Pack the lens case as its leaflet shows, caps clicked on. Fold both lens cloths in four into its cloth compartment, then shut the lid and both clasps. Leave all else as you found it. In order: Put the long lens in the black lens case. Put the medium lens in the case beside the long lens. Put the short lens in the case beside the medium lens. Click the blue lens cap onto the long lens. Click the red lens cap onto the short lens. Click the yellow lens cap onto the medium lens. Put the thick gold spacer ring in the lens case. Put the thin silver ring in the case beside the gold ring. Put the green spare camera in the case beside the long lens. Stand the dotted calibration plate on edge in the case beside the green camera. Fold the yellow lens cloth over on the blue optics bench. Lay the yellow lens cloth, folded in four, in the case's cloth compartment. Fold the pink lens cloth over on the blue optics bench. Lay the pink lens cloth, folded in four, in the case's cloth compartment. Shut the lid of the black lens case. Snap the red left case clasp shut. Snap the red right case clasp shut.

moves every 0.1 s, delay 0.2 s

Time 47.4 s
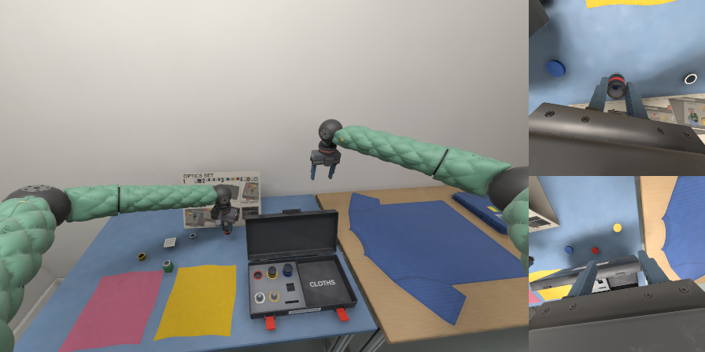C534 R562623430500600500599500510069e645566333 L454683407500600500404500527029e360583337

L500497454500492500500e489501490
L512498455499486500500
L522499456499484500500
L528498458499483500500
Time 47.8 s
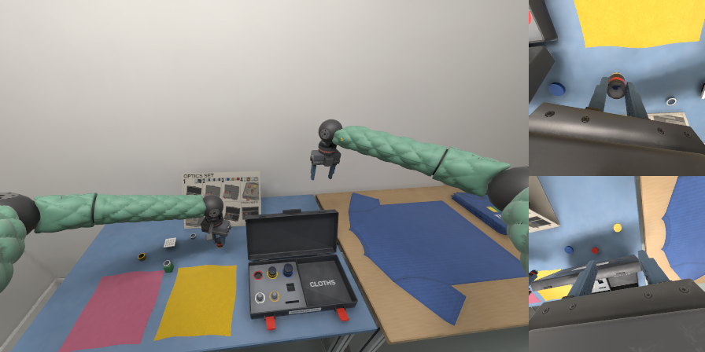C534 R562623430500600500599500510069e646566333 L451682388500600501402500520029e349581328

L531499461500483501500
L534498465500483500500e520513513
L540499472500489500500e526511519
L544499481
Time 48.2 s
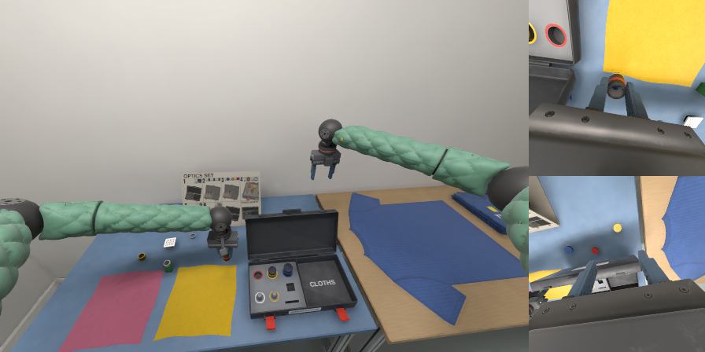C534 R562623430500600500599500510069e645566333 L462682372500600500400500496029e350586328

L548499488
L548500492
L545506494e541515523
L538514495e536516518
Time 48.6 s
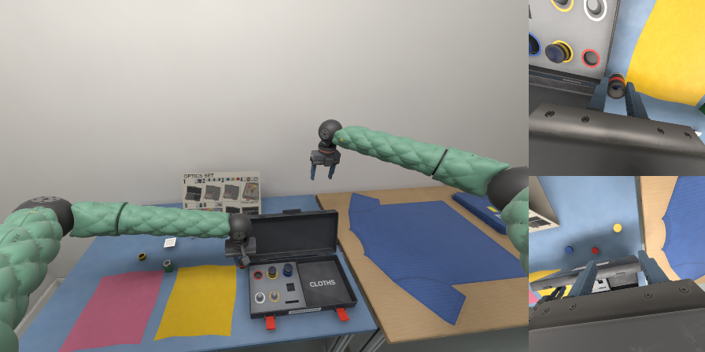C534 R562623430500600500599500510069e645567333 L480682365500600500401500489029e361591335

L522517497e525515510
L508515498e513512503
L500509499e506507501
hold
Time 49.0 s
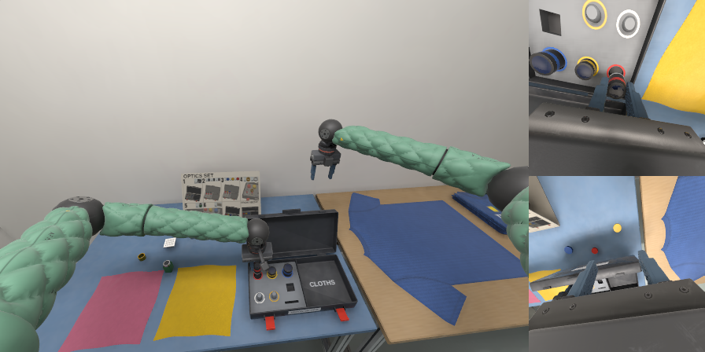C534 R562623430500600500599500510069e645566333 L493688363499600500401499489029e373596342

hold
hold
L500500499
L500503499
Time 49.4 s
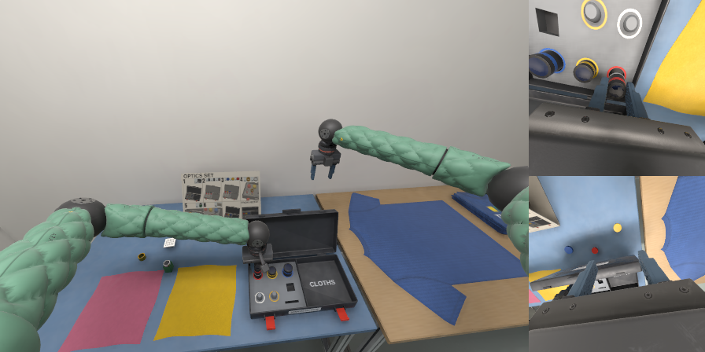C534 R562623430500600500599500510069e645566333 L493690364500600500401500489029e375597342

L499506499
L498507498
L499506499501500499500
L499503499
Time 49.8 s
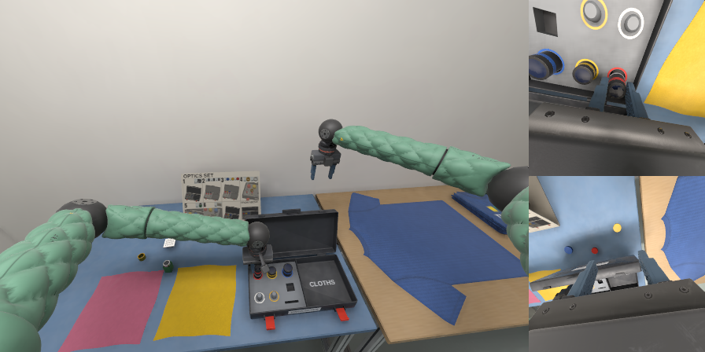C534 R562623430500600500599500510069e645566333 L493692364500600500401500489029e375598342

L499501499
L499499499
hold
hold
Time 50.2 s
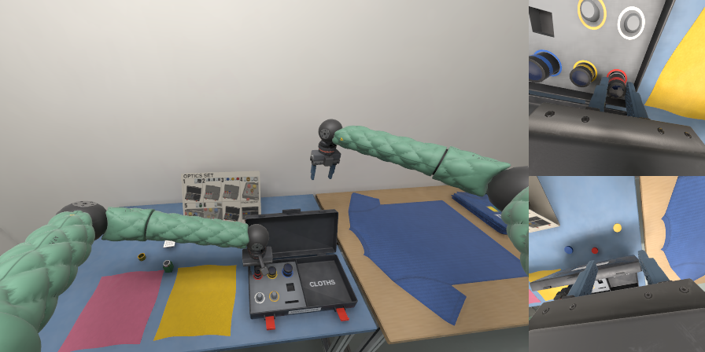C534 R562623430500600500599500510069e645566333 L493694363501600501401501489029e375600341

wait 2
L499500499
L499501499
L499502499
L499502499
L499502499
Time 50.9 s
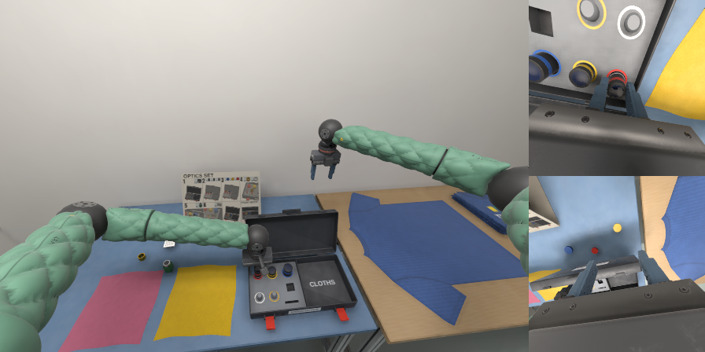C534 R562623430500600500599500510069e645566333 L493695364501600501401501489029e375600341

L499502499
hold
hold
hold
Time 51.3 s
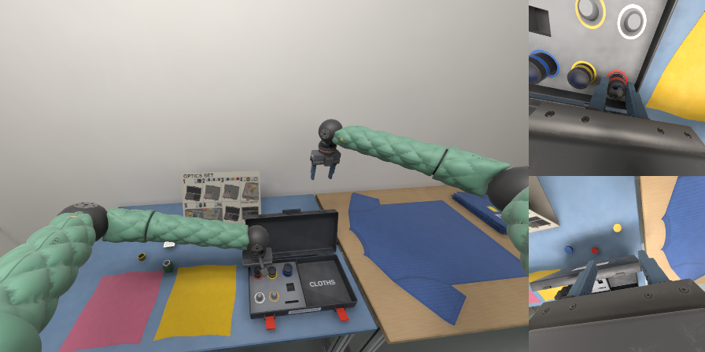C534 R562623430500600500599500510069e645566333 L493696364501600501401501489029e375601341

L499500499
L499502499
L500504499
L500505499
L499506499
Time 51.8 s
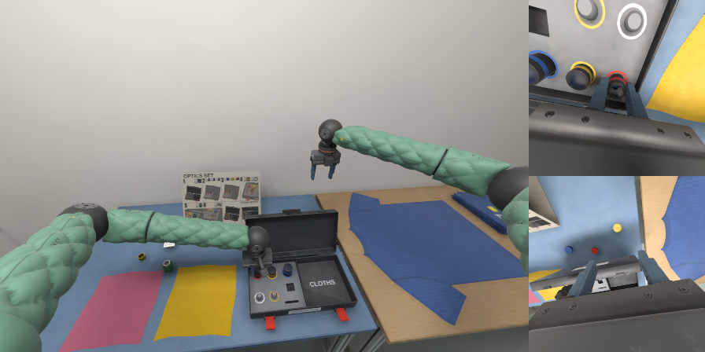C534 R562623430500600500599500510069e645566333 L493697364501600501401501489029e375601341

L499506499
L499504499
L499502499
hold
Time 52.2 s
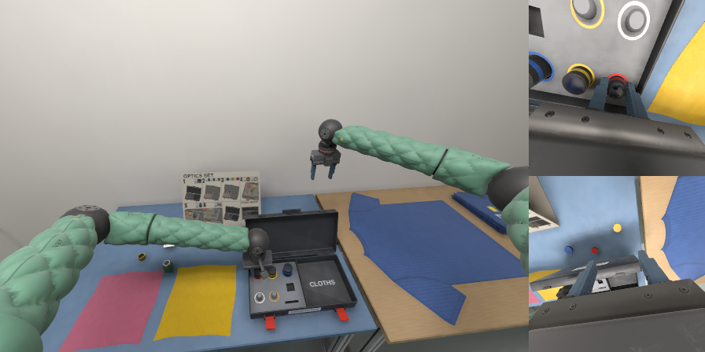C534 R562623430500600500599500510069e645566333 L493700364501600501401501489029e375603341

hold
L499500499500500500514
hold
hold
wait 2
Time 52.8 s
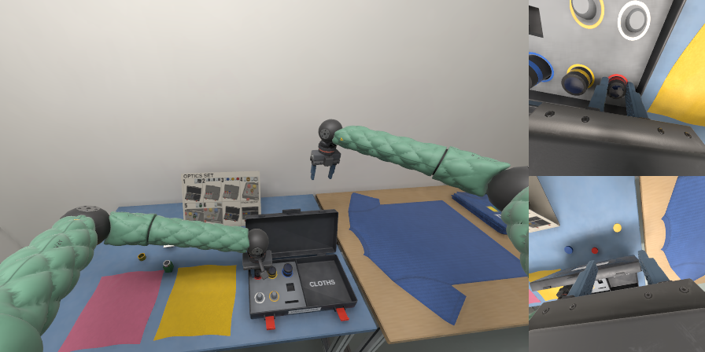C534 R562623430500600500599500510069e645566333 L493700364501600501401501489032e375603341

hold
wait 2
L499489499e503494504
L498478499500501500504
L495469500500503501500
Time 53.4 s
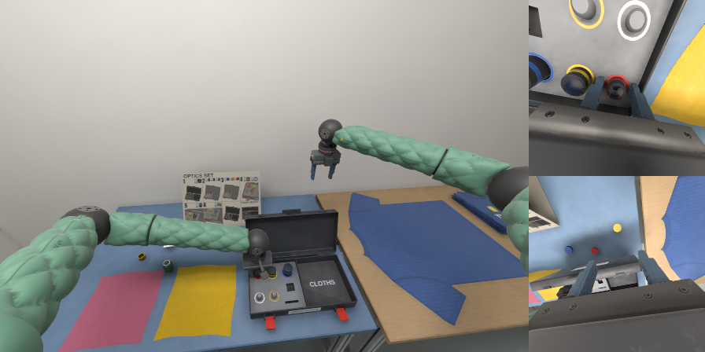C534 R562623430500600500599500510069e645566333 L493700364501600501401501489043e375603341

L490468499500506501505
L484475500501511500500
L480486499501516499500e485484496
L477494500501519499500
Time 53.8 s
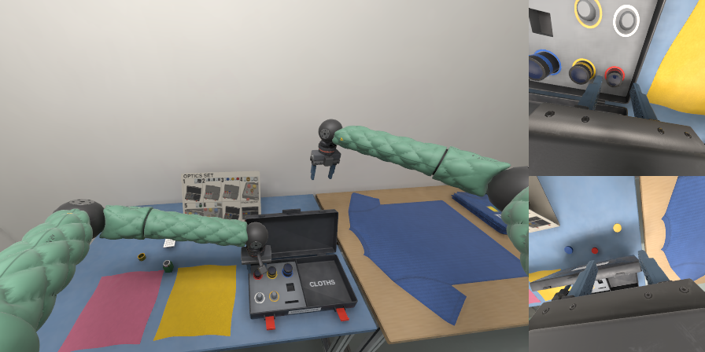C534 R562623430500600500599500510069e645566333 L491690364500600501400500493048e373597341

L477495501501520500500
L475497500501520500503
L476496500501519500500
L476496500501519499500
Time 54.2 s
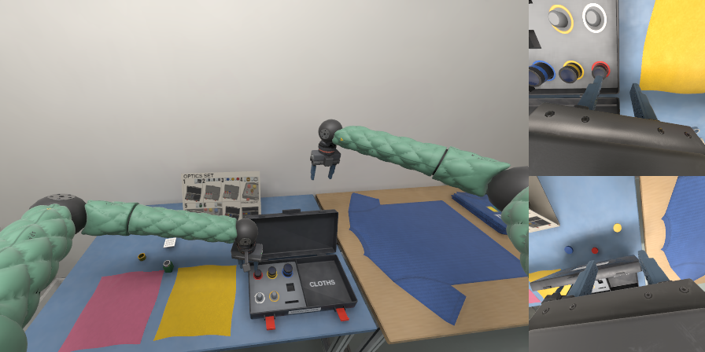C534 R562623430500600500599500510069e645566333 L483687364501600502402501519048e365591339

L476496500501520500500e484487492
L476496501501519500500e484486492
L477495501501519500500e486488492
L477496502501519499503e486489491
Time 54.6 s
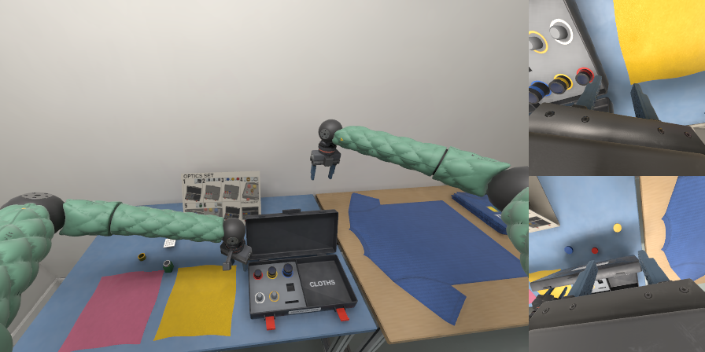C534 R562623430500600500599500510069e645566333 L473686365503600503411501545051e357586334

L480496504501519499500
L481497507501519500500
L482498508501519500500
L485497510501519499500
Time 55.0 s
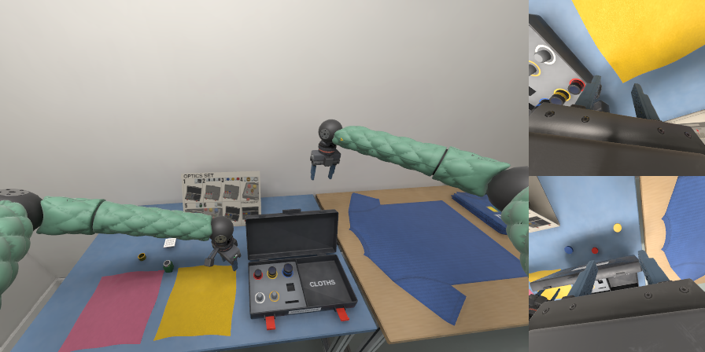C534 R562623430500600500599500510069e645566333 L464684366505600504426501568054e350580330

L487498510501519498500
L489499512501519498500e500493501
L490499513501519498503
L492498516500520498500
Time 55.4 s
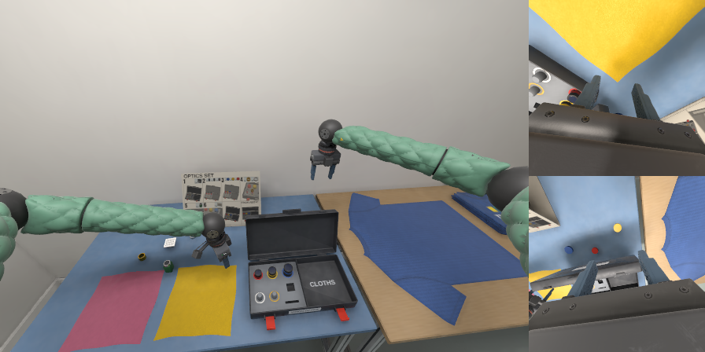C534 R562623430500600500599500510069e645566333 L458684370507600504448501585054e346577326

L493499515500518498500
L496499510500511499500
L498499503
L500498499500501500500
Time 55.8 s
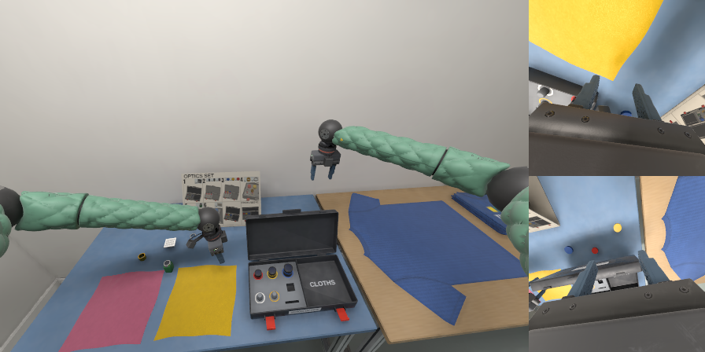C534 R562623430500600500599500510069e645567333 L454684377511599502472501596057e345574326

hold
hold
hold
hold
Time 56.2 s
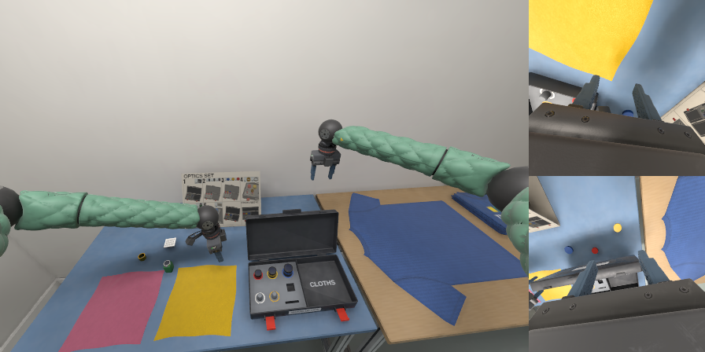C534 R562623430500600500599500510069e645567333 L454684378511599501476502597057e345574326

hold
hold
L501499499
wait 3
L497499506501508499500
L494499513501515499500
L492499518500519498500
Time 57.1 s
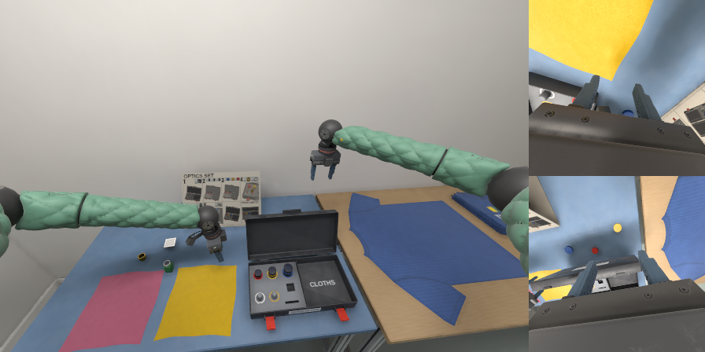C534 R562623430500600500599500510069e645567333 L454684378511599501477502597057e345574326

L493500517500519498503e508499508
L493500517501519498500e508499508
L495499516501520498500
L496499516500519498500
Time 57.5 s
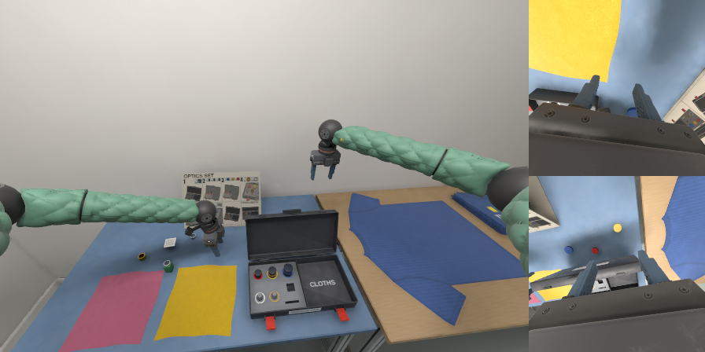C534 R562623430500600500599500510069e646566333 L451685385514599498504501600057e346573327

L498500516500519498500
L501500516500519498500
L504501516500519498500
L509502517499519498500e523506519
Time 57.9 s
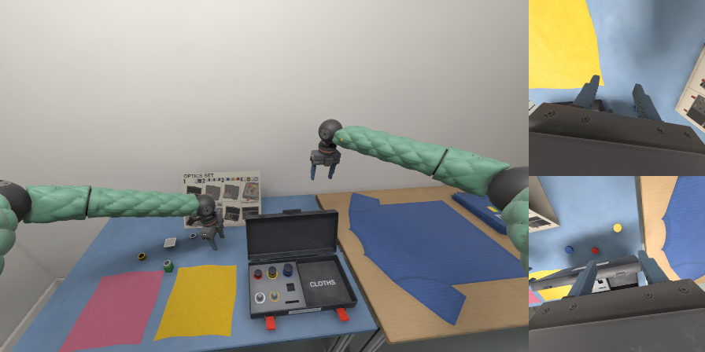C534 R562623430500600500599500510069e646566333 L449685392516599494531501595060e348573329

L513503517499519498500
L518502518498520498500
L520503516498519498500
L522503516498519498500
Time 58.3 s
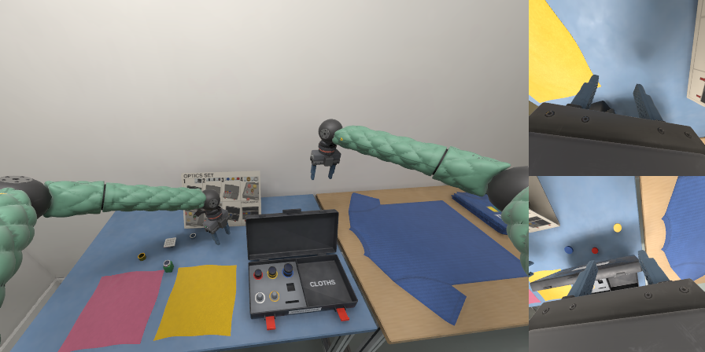C534 R562623430500600500599500510069e646566333 L453686400517598488556501583060e354574334

L521504515498519498503
L523504515498519497500e538512522
L523504515498519497500e539512521
L523504513499519498500
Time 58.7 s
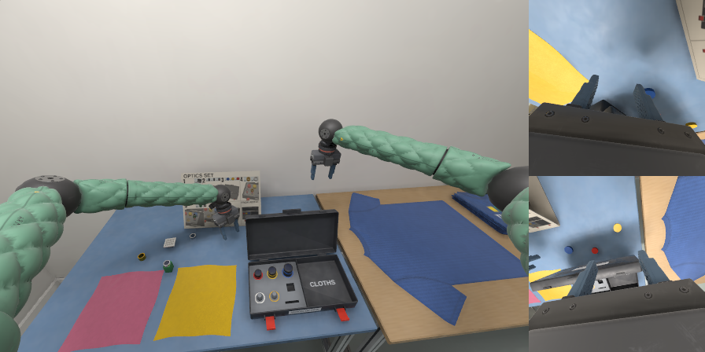C534 R562623430500600500599500510069e645566333 L462688406515597480576501565060e365578341

L525504510499519498500
L532505506499516499500
L540508503499513500500e550516519
L545508498500511500500e552514519
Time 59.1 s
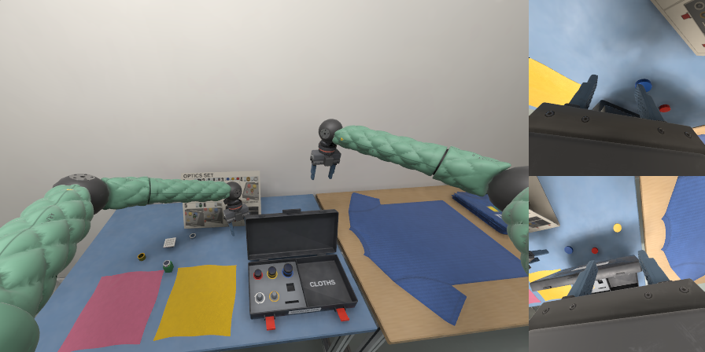C534 R562623430500600500599500510069e645566333 L472690412513596474591500542063e377582348

L545508495501510500500
L534506494501508500500
L522503496500505500500
L509500498
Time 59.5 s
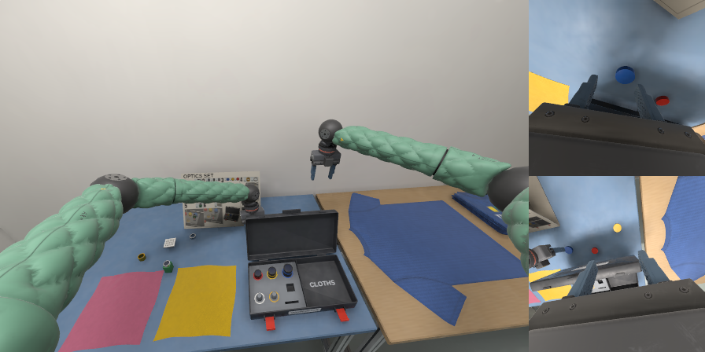C534 R562623430500600500599500510069e645566332 L490695411508596472596500527063e393586354

L502499498
hold
hold
hold
